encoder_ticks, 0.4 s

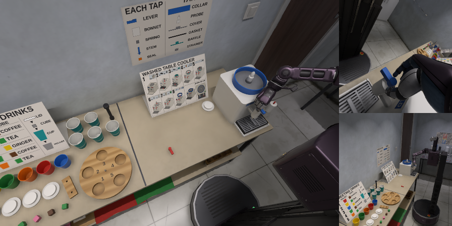R joints 75 65 -97 105 118 -64 -85, 373 -201 224, -1 0 -100, -37 93 1, 16, tips 13 19 104, 13 60 105, 6 37 62, -8 34 55, -19 33 48. Torso joints 781. Base. Camera 112 465 988, 47 -24 -85, -42 -91 2
2897,2786,950,3238,3387,1321,1085,16,13,19,104,13,60,105,6,37,62,-8,34,55,-19,33,48,781,0,0,2048

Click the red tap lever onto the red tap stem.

2962,2810,994,3286,3413,1251,1154,19,13,17,104,13,62,105,6,37,62,-9,34,55,-17,33,49,781,0,0,2048
